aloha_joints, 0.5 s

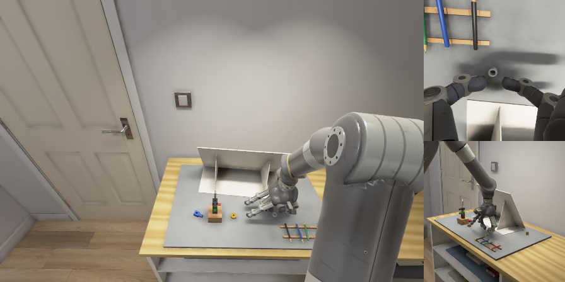R joints 8 24 2 118 -11 44 -116, 525 -41 848, 0 2 -100, -14 99 2, 24, tips 0 -25 158, 30 125 157, 0 22 161, -30 124 157. Torso joints 689. Base. Camera 26 170 1574, 80 12 -59, 15 -99 0
[0.132, 0.424, 0.038, 2.057, -0.193, 0.773, -2.020, 0.16, 0.000, -0.025, 0.158, 0.030, 0.125, 0.157, 0.000, 0.022, 0.161, -0.030, 0.124, 0.157, 0.689, 0.000, 0.000, 0.000]

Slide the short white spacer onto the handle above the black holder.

[0.134, 0.472, 0.040, 2.064, -0.179, 0.708, -1.999, 0.16, 0.000, -0.025, 0.157, 0.030, 0.124, 0.157, 0.000, 0.023, 0.161, -0.030, 0.124, 0.157, 0.689, 0.000, 0.000, 0.000]
